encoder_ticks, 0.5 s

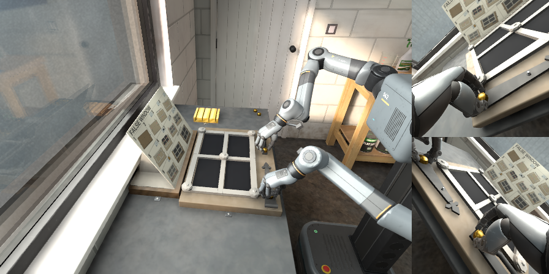R joints 85 63 -104 121 37 -45 83, 549 -63 28, 0 0 -100, 93 37 0, 16, tips 17 30 123, 25 64 124, 6 63 124, -13 40 62. L joints 20 57 -36 124 25 -77 62, 549 221 27, 1 1 -100, -99 -11 -1, 15, tips 17 -31 123, 25 -64 124, 6 -62 124, -13 -40 62. Torso joints 666. Base. Camera 704 862 718, 12 -81 -57, -99 -13 -1
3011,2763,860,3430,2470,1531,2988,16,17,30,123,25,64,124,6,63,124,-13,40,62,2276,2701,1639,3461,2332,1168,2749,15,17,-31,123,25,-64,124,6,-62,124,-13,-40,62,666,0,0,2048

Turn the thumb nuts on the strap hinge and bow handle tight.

2988,2570,960,3359,2619,1032,3510,1,20,56,113,24,50,120,6,48,117,-13,41,57,2350,2857,1658,3370,2937,1453,1947,1,19,-53,115,24,-54,121,6,-51,119,-13,-41,58,666,0,0,2048
